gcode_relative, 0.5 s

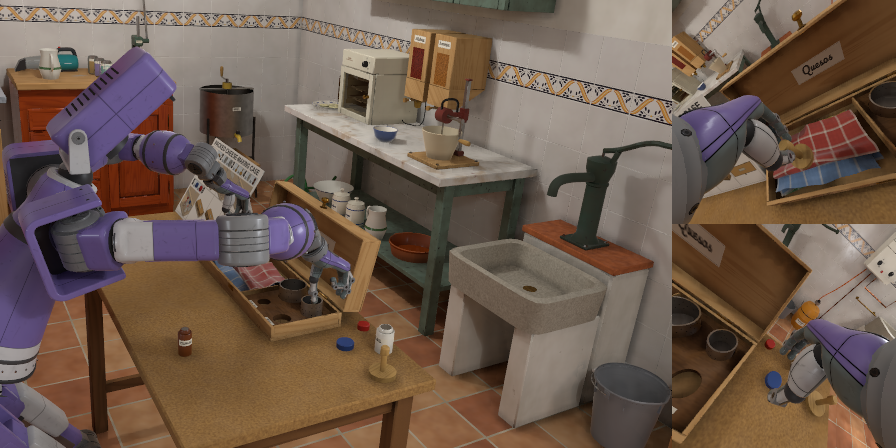R 621 -184 134, 0 0 -100, 100 8 0, 60, tips 15 9 124, 24 84 125, 6 84 125, -10 41 66. L 556 241 172, 0 1 -100, -98 -19 0, 13, tips 16 -32 124, 22 -60 125, 4 -58 125, -13 -54 122. Base. Camera -147 -1449 877, 49 80 -35, 87 -49 8

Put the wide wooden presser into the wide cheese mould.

T1 G91 G1 X14.7 Y-64.7 Z1.7 A0.3 B-0.1 C-7.9 S60.9
T2 G91 G1 X24.5 Y-88.2 Z0.5 A-0.1 B-0.1 C-8.1 S0.5
